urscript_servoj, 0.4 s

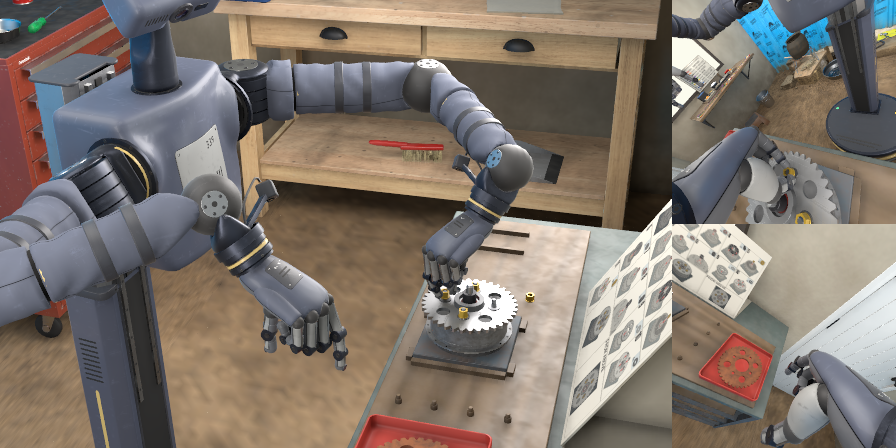R joints 120 81 -101 127 78 -76 48, 460 -323 1102, 0 0 -100, 100 0 0, 56, tips 15 -1 125, 15 95 126, 6 44 74, -10 40 65, -22 39 59. L joints 90 30 -95 80 128 -78 -83, 507 76 969, -1 0 -100, 59 81 -1, 1, tips 14 -35 124, 16 -58 125, 6 -45 63, -10 -43 56, -22 -42 51. Torso joints 696. Base. Camera 939 -1208 1826, -38 79 -48, 91 42 -4
servoj([2.0877, 1.4087, -1.7613, 2.2165, 1.3547, -1.3293, 0.8370]) # right
rq_move(107) # right
set_thumb([0.015, -0.001, 0.125]) # right
set_index([0.015, 0.095, 0.126]) # right
set_middle([0.006, 0.044, 0.074]) # right
set_ring([-0.010, 0.040, 0.065]) # right
set_little([-0.022, 0.039, 0.059]) # right
servoj([1.5621, 0.5277, -1.6571, 1.3912, 2.2281, -1.3598, -1.4400]) # left
rq_move(251) # left
set_thumb([0.014, -0.035, 0.124]) # left
set_index([0.016, -0.058, 0.125]) # left
set_middle([0.006, -0.045, 0.063]) # left
set_ring([-0.010, -0.043, 0.056]) # left
set_little([-0.022, -0.042, 0.051]) # left
set_torso([0.696])
set_base([0.000, 0.000, 0.0000])

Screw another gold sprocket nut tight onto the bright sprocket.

servoj([2.0886, 1.4095, -1.7607, 2.2191, 1.3548, -1.3307, 0.8386]) # right
rq_move(106) # right
set_index([0.015, 0.096, 0.126]) # right
set_middle([0.006, 0.044, 0.073]) # right
set_ring([-0.010, 0.040, 0.066]) # right
set_little([-0.021, 0.038, 0.059]) # right
servoj([1.5716, 0.5607, -1.6577, 1.4426, 2.2128, -1.3001, -1.3557]) # left
rq_move(247) # left
set_thumb([0.014, -0.033, 0.124]) # left
set_index([0.016, -0.060, 0.125]) # left
set_ring([-0.010, -0.044, 0.056]) # left
set_little([-0.021, -0.041, 0.051]) # left
set_base([0.000, 0.000, -0.0001])
